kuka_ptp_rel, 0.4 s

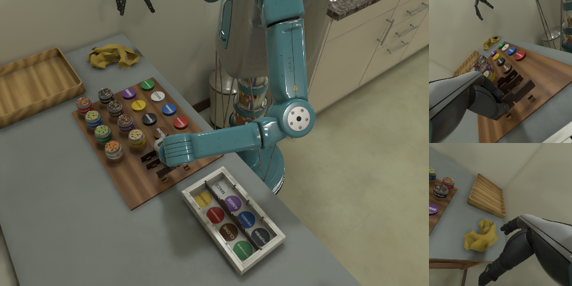R joints 16 21 -12 130 14 -100 23, 429 -228 209, 0 0 -100, 100 0 0, 96, tips 15 -12 123, 21 106 124, 4 106 125. L joints -9 42 16 96 78 -80 -72, 334 409 78, 0 0 -100, -49 87 0, 0, tips 15 -39 124, 21 -53 125, 4 -53 125. Torso joints 402. Base. Camera 266 938 841, -7 -61 -79, -99 12 0

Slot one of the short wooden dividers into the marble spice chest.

L: PTP_REL {A1 -11.26, A2 3.16, A3 14.36, A4 -4.12, A5 8.14, A6 -4.66, A7 -11.00}
